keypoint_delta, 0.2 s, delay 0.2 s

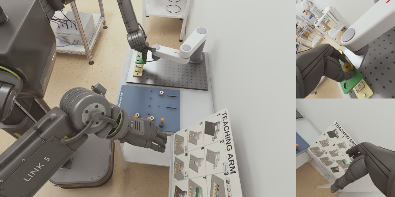R -5 452 186, 0 100 0, 100 0 5, 81, tips 13 -10 103, 18 89 104, 3 90 105, -11 90 102, -24 88 86. L -2 689 752, 0 100 -1, -25 -1 -97, 12, tips 13 -23 104, 13 -59 105, 6 -36 60, -8 -33 54, -18 -32 49. Base. Camera 807, 2 82 57, 100 -2 0

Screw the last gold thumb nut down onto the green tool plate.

R499500501t500500500 L500499498491499523506499485t500488496i501512497m500499497r500500498l501499498 B500500500
